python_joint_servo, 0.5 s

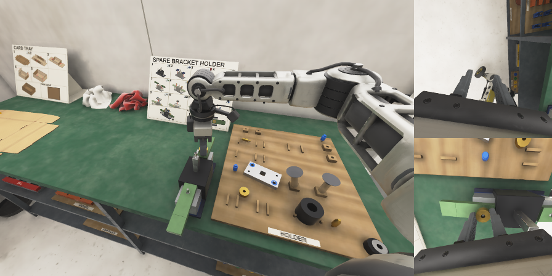R joints 89 35 -93 93 -91 87 166, 476 -146 899, 0 0 -100, -95 32 0, 28. L joints 132 102 -114 119 -88 109 52, 287 443 978, 0 0 -100, 53 -85 0, 44. Torso joints 374. Base. Head -20 40. Camera 120 -29 1257, 72 -26 -65, -34 -94 0
right.servo_j([1.562, 0.618, -1.623, 1.621, -1.582, 1.513, 2.906])
right.gripper.move(0.028)
left.servo_j([2.300, 1.772, -1.990, 2.085, -1.538, 1.899, 0.910])
left.gripper.move(0.044)
torso.move(0.374)
base.move(0.000, 0.000, 0.000)
head.move(-0.350, 0.701)

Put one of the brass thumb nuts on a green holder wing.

right.gripper.move(0.039)
